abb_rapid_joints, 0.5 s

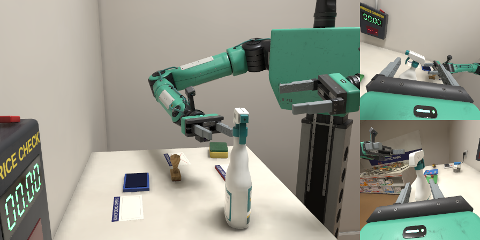R joints 65 49 -83 105 39 9 -148, 648 -63 1087, 48 88 1, 88 -48 0, 50. L joints 94 58 -100 115 24 -2 -102, 635 109 1194, 56 -82 -13, -79 -57 22, 102. Torso joints 692. Camera 1330 357 1322, -76 -61 -24, -62 78 -1
T_ROB_R: MoveAbsJ [65.3,49.0,-82.9,104.9,38.8,9.2,-147.6], vmax, fine, tool0;
T_ROB_R: g_MoveTo 50.3;
T_ROB_L: MoveAbsJ [94.2,57.8,-99.7,115.3,24.3,-1.9,-102.0], vmax, fine, tool0;
T_ROB_L: g_MoveTo 101.9;
Set_torso [692.5];

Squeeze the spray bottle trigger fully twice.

T_ROB_R: MoveAbsJ [65.6,51.1,-83.7,106.2,38.2,10.4,-146.7], vmax, fine, tool0;
T_ROB_L: MoveAbsJ [94.2,57.8,-99.8,115.3,24.4,-1.9,-102.0], vmax, fine, tool0;
